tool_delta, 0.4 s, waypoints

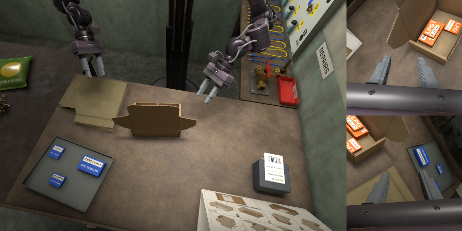R -289 601 516, 22 65 -73, -59 -51 -63, 50. L 139 627 434, -47 73 -50, -45 29 84, 44. Base. Camera 857, 3 87 48, 100 -3 0

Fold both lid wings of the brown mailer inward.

R570508516521522448500 L507472501486505528500 B500500500
